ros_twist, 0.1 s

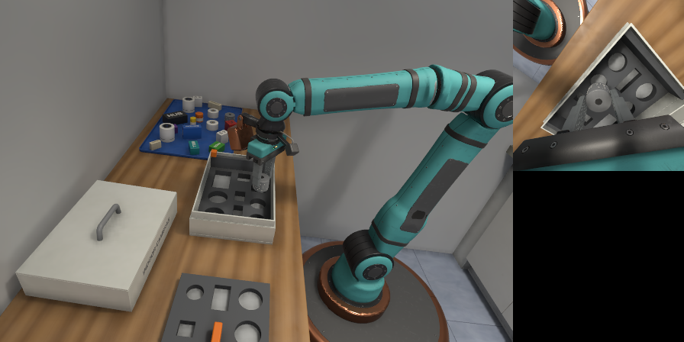R 440 136 942, 0 0 -100, 37 93 0, 43. Base. Camera 322 850 1442, 16 -82 -55, -96 -26 12

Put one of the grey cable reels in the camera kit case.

twist: {linear: {x: -0.001, y: -0.002, z: -0.139}, angular: {x: 0.00, y: 0.00, z: 0.00}}
gripper: {position: 0.037}
cmd_vel: {linear: {x: 0.000, y: 0.000}, angular: {z: 0.00}}
